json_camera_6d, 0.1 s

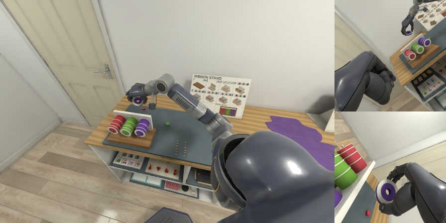R -170 -62 633, -24 34 91, -96 -25 -16, 56, tips 15 8 124, 24 79 125, 6 79 125, -10 43 56, -22 42 51. L -508 162 244, 16 41 90, -34 88 -34, 0, tips 21 -44 80, 18 -47 124, 6 -44 74, -10 -40 66, -22 -39 60. Base. Head -33 42. Camera 634, 0 -74 -67
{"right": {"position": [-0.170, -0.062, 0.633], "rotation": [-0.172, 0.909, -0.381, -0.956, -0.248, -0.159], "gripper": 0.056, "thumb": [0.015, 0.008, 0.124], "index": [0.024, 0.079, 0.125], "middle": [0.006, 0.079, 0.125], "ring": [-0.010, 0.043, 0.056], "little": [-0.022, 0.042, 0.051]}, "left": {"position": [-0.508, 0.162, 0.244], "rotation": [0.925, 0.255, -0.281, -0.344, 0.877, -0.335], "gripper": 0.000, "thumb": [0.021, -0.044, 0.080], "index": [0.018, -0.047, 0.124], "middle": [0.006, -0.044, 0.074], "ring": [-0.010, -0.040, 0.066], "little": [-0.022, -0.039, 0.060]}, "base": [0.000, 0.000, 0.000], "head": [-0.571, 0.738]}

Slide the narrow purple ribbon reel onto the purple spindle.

{"right": {"position": [-0.171, -0.062, 0.635], "rotation": [-0.171, 0.909, -0.381, -0.956, -0.247, -0.159], "gripper": 0.041, "thumb": [0.015, 0.029, 0.122], "index": [0.023, 0.069, 0.124], "middle": [0.006, 0.068, 0.123], "ring": [-0.011, 0.043, 0.056], "little": [-0.021, 0.041, 0.052]}, "left": {"position": [-0.509, 0.162, 0.246], "rotation": [0.925, 0.254, -0.283, -0.344, 0.877, -0.335], "gripper": 0.000, "thumb": [0.021, -0.044, 0.081], "index": [0.017, -0.048, 0.124], "middle": [0.006, -0.043, 0.074], "ring": [-0.010, -0.040, 0.066], "little": [-0.022, -0.039, 0.060]}, "base": [0.000, 0.000, 0.000], "head": [-0.571, 0.738]}
